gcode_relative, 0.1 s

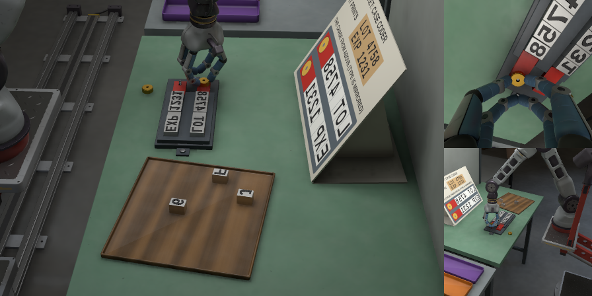R 730 251 42, -7 12 -99, -86 -50 0, 18, tips 18 -17 146, 18 18 146, -18 6 142, -18 -6 142. Camera 857 -1201 927, -4 80 -60, 100 5 -1

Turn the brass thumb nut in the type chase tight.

G91 G1 X-0.1 Y-0.1 Z0.5 A0.0 B0.0 C0.9 S5.8
M100 (thumb) 0.0 -4.6 1.5
M100 (index) 0.5 6.5 2.0
M100 (middle) 0.0 3.1 1.1
M100 (ring) 0.0 -3.6 1.1
